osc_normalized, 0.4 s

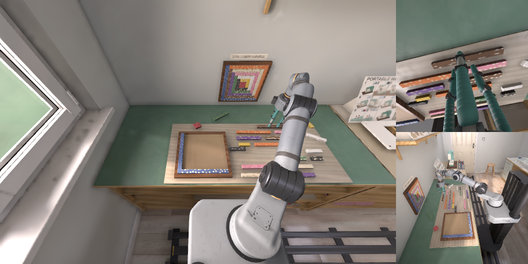R 639 -318 853, 0 1 -100, 50 -87 -1, 48. Base. Head 0 50. Camera 16 169 1519, 64 0 -77, 0 -100 0

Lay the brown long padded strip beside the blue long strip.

[-0.015, -0.018, -0.081, 0.000, 0.000, 0.000, 0.25, 0.000, 0.000, 0.000, 0.000, 0.000]
